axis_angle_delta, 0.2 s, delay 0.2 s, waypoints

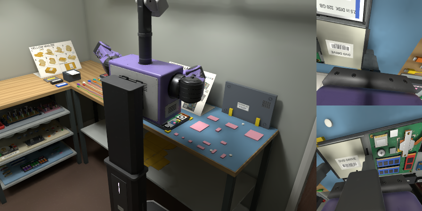R 414 188 32, 1 3 -100, -11 -99 -3, 0. L 427 332 32, 0 -4 -100, 10 99 -4, 0. Base. Camera -812 -776 840, 69 56 -45, 63 -77 1

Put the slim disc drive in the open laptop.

right position: -0.1 -0.5 1.3; rotation: 0.93 -0.32 -0.16 1.1
left position: -0.1 -0.1 0.1; rotation: -0.99 -0.08 -0.08 1.3
base: 0.0 0.0 0.0
